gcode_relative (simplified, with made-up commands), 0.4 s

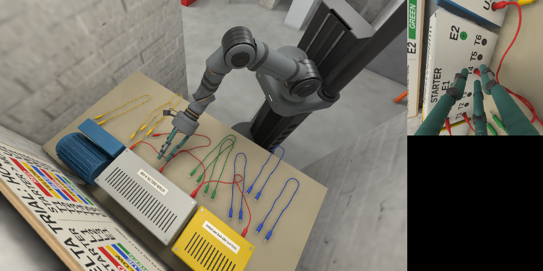R 665 223 102, 71 49 -52, 28 -86 -43, 30. Base. Camera 586 518 831, -13 -43 -90, -97 25 3

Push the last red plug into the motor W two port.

G91 G1 X4.4 Y-60.3 Z8.1 A-0.7 B1.5 C-14.5 S29.7
